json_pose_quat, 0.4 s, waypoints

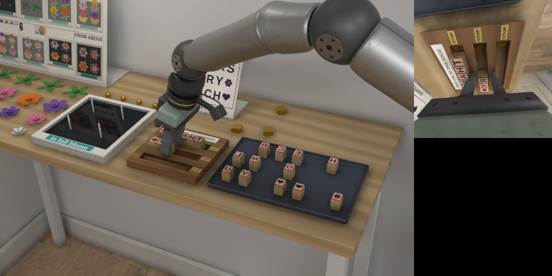R 757 -130 37, 29 0 -96, 1 100 0, 35. Base. Camera 204 720 705, 40 -74 -55, -89 -45 -4
{"arm": {"position": [0.757, -0.130, 0.037], "rotation": [0.148, 0.005, 0.989, -0.001], "gripper": 0.035}, "base": [0.000, 0.000, 0.000]}

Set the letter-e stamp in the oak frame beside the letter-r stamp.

{"arm": {"position": [0.737, -0.136, 0.072]}}
